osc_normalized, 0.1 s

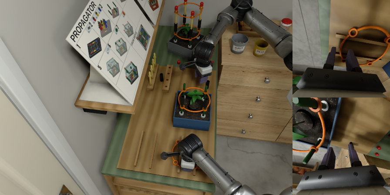R 451 -311 166, 0 0 -100, 26 -97 0, 38. L 586 103 63, 0 0 -100, -26 -97 0, 30. Base. Camera 726 545 1093, 1 -63 -77, -100 7 -7

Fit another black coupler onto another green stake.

[-0.080, -0.073, -0.093, 0.000, 0.000, 0.000, 0.19, 0.000, 0.000, 0.000, 0.000, 0.000, 0.000, 0.35, 0.000, 0.000, 0.000]
